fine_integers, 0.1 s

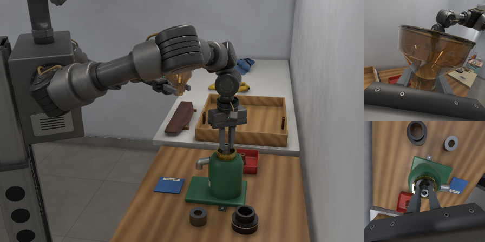R 558 -304 969, 0 0 -100, -100 -3 0, 18. L 505 23 1050, 34 -94 0, -94 -34 0, 50. Base. Camera 134 -1313 1553, 24 88 -42, 96 -28 -2
55795,-30369,96946,22562,-21838,-39,1846,50517,2254,104967,14622,-10242,14605,5040,0,0,0

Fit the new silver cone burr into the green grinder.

55814,-30365,96928,22562,-21837,-38,3347,50522,2263,104992,14622,-10245,14606,4000,-15,0,1
